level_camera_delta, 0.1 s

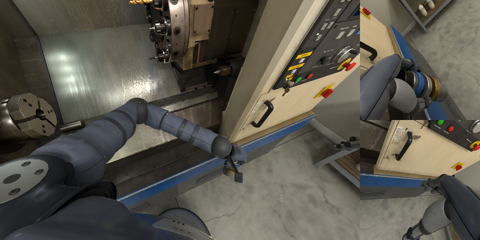R 472 357 134, 0 100 0, 21 0 98, 96, tips 15 -12 123, 21 106 124, 4 106 125, -13 107 122, -28 104 102. L 238 585 227, 0 100 0, -96 0 -27, 42, tips 15 -19 124, 22 -76 125, 4 -76 126, -13 -69 121, -28 -71 109. Base. Head 22 50. Camera 700, 0 77 64, 100 0 0

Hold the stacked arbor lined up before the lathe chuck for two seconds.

R499499499500500500500t500500500r500500500l500500500 L500494499500500500485t503463487i499523494m501514496r500500500l500500500
